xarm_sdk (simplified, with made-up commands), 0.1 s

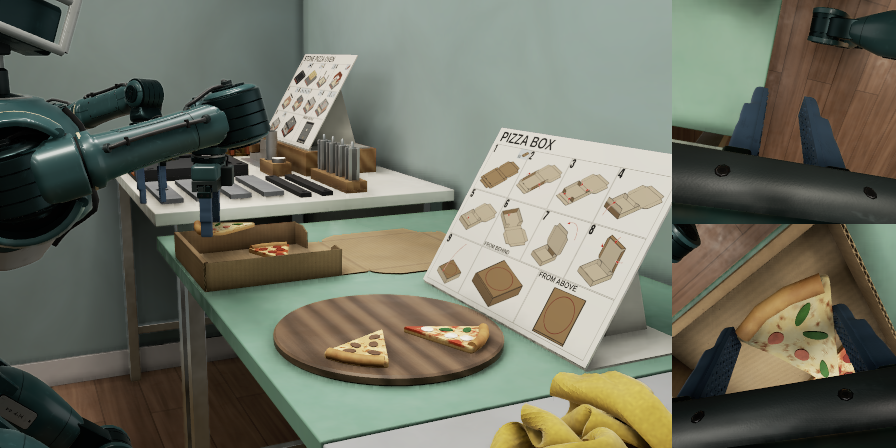R 375 90 876, 0 0 -100, 38 92 0, 80. L 296 257 906, 0 -17 -99, -100 -1 0, 28. Base. Camera 57 -1303 1198, 37 90 -22, 92 -38 0
right.set_servo_cartesian([375.5, 90.2, 876.3, -179.9, -0.2, 157.7])
right.set_gripper_position(615)
left.set_servo_cartesian([296.4, 257.3, 906.3, 179.9, -9.9, -89.3])
left.set_gripper_position(217)
base.move(0.0, 0.0, 0.0)

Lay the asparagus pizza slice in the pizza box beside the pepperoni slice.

right.set_servo_cartesian([375.7, 89.9, 872.0, -180.1, -0.2, 157.6])
right.set_gripper_position(600)
left.set_servo_cartesian([296.5, 257.3, 906.1, 179.7, -9.9, -89.1])
base.move(-0.3, 0.1, 0.0)
